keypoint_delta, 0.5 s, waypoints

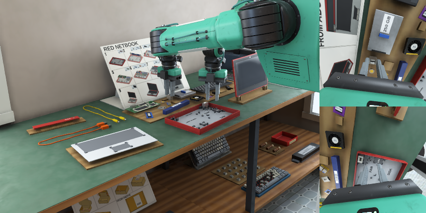R 206 519 1545, -1 100 -1, 93 1 -37, 29. L 28 543 1702, 0 100 0, 71 0 -70, 23. Base. Camera 582, -1 34 94, 100 3 0

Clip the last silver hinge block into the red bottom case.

R500500500 L501462493494500507505501492 B500500500
